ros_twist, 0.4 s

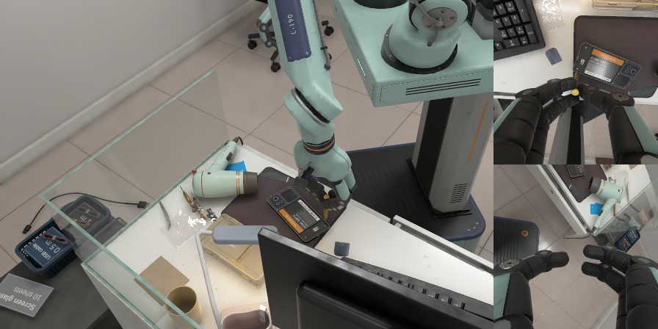R 378 79 225, 30 29 -91, 94 3 33, 20, tips 0 -22 158, 15 20 160, -15 20 160. L 341 482 102, -11 -8 -99, 78 -62 -4, 0, tips 0 11 177, 15 -7 173, -15 -4 174. Camera 476 1134 886, 3 -71 -71, -99 7 -11

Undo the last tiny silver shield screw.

right_twist: {linear: {x: 0.000, y: 0.000, z: 0.000}, angular: {x: 0.00, y: 0.00, z: 0.00}}
right_gripper: {position: 0.020}
right_thumb: {thumb_x: 0.000, thumb_y: 0.000, thumb_z: 0.000}
right_index: {index_x: 0.000, index_y: 0.000, index_z: 0.000}
right_middle: {middle_x: 0.000, middle_y: 0.000, middle_z: 0.000}
left_twist: {linear: {x: 0.018, y: -0.004, z: 0.000}, angular: {x: 0.00, y: 0.00, z: 2.17}}
left_gripper: {position: 0.000}
left_thumb: {thumb_x: 0.000, thumb_y: 0.000, thumb_z: 0.000}
left_index: {index_x: 0.000, index_y: 0.000, index_z: 0.000}
left_middle: {middle_x: 0.000, middle_y: 0.000, middle_z: 0.000}
